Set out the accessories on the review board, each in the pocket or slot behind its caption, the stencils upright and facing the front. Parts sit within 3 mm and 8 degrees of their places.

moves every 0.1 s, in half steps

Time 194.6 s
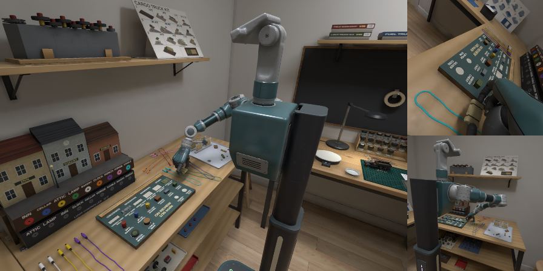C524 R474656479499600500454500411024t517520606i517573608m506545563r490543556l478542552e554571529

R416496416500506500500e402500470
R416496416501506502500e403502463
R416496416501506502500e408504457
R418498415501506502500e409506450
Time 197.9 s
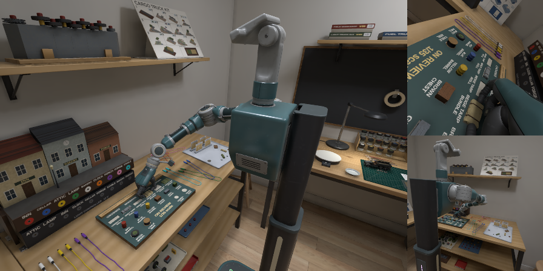C524 R436664443499600500447500416024t517520607i517573608m506545563r490543556l478542552e511579503

Rt500501500i500499500
Rt500499500i500501500
Rt500498500i500501500
Rt499498500i500502500
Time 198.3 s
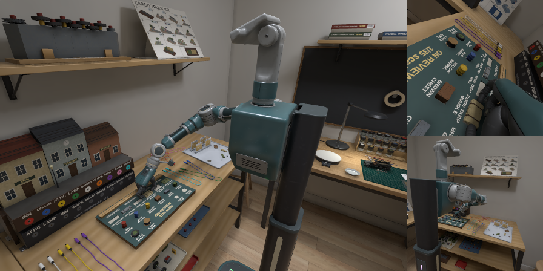C524 R436664443499600500446500416026t517519607i517574608m506545563r490543556l478542552e511579503

Rt499497500i500503500
Rt500497501i500504500
Rt500498500
hold
Rt499499500
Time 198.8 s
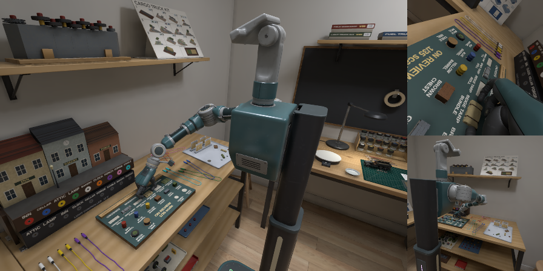C524 R436664443499600500446500416031t516516607i517578608m506545563r490543556l478542552e511579503

Rt500499500
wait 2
R502490499
R506482504500502500500t500502500i500497500m500499511r500497510l501497508
R517476523502506499500i499499500
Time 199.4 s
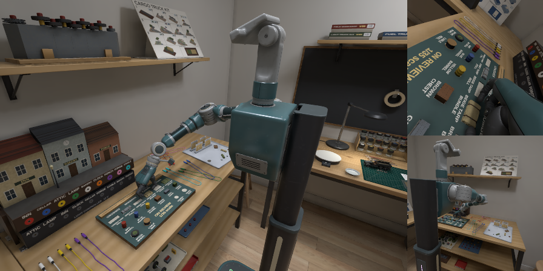C524 R437662444499600500446500416030t517516607i517577608m506544568r490541561l479540555e512578504

R531478544503510501500t500504499i500496499m500499507r500498506l501498505e530466540
R546482568504514500500t500504499i500497500m500500503r500500503l500500502e545462554
R556490584504516500500t500502499i500497499r500500501e558466558
R562494592504518500500t500501500i500499500e566468559
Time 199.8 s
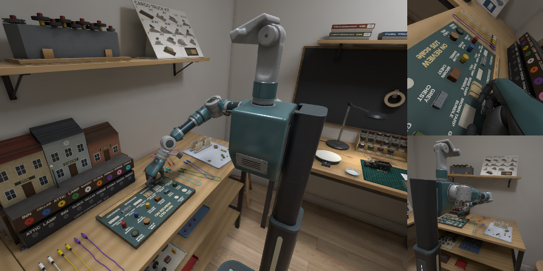C524 R446659458499600503438502422024t516520606i516574607m506543574r490540566l479539559e520571513

R564494593504518500500i500499500e571468555
R564494592506518500500t500503500i500496500m500500497r500500497l500501498e576470551
R564492592506518500500t500499500i500499500m500501500r499500500l501500500e579472546
R564494592506518500500t500501500i500501500m500500501e581478540
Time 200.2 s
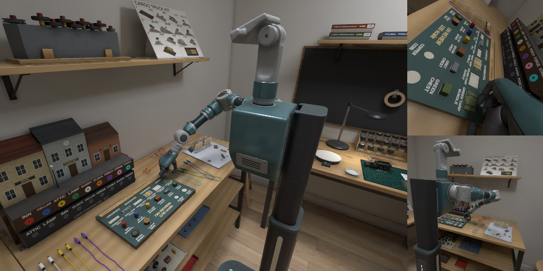C524 R459657478499600507428504430022t516520606i517572607m506544573r490540565l479539559e535564524

R563492594505518502500t500499500r500500502l500500501e586480536
R563494594505520502500
R563492594505520502500
R563494590506518500500
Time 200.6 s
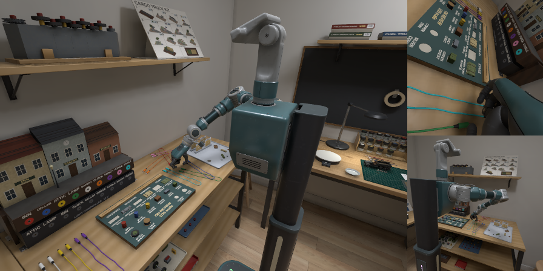C524 R472656498498599511420505441024t516520606i517574607m506543574r490540566l478539559e553560530

R564492592507518502500e597506515
R564492592507518502500
R564494593505518502500
R562494592505518502500
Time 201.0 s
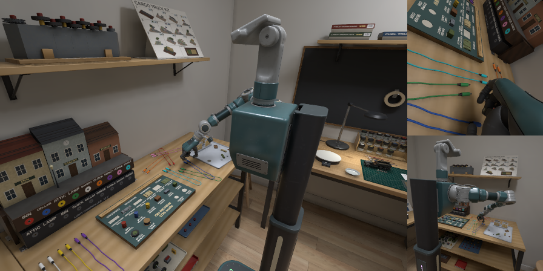C524 R485655517498599515413506451024t516520606i517574607m506543574r490540566l478539559e573561532

R562494592505518502500
R563492594505518502500e570494493
R563492594505520502500
R562492592506520504500
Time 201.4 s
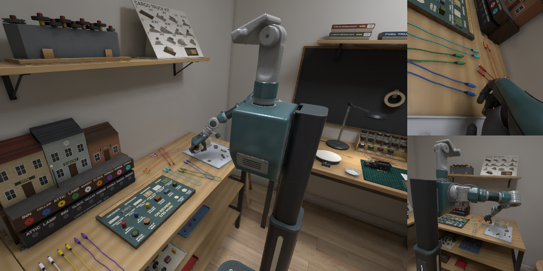C524 R497654537499598518407505464024t516520606i517574607m506543574r490540566l478539559e587560531

R564494592506518504500
R564492593506518504500
R562492592505518502500
R562492592505518502500
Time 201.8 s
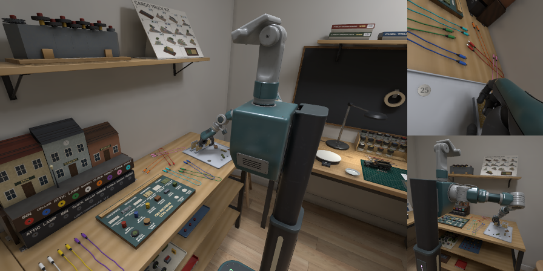C524 R510653556499598521403504476024t516520606i517574607m506543574r490540566l478539559e599561528

R562492592506518504500
R561494590506518504500
R557496585506518504500
R551506575506516504500
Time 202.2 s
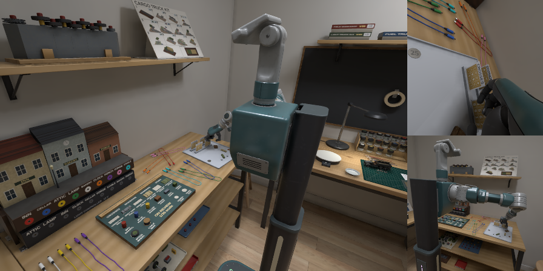C524 R522652575498597525401502488024t516520606i517574607m506543574r490540566l478539559e604561526

R542516561505512502500
R527530539503508501500e479508508
R513536519503504501500
R504530505
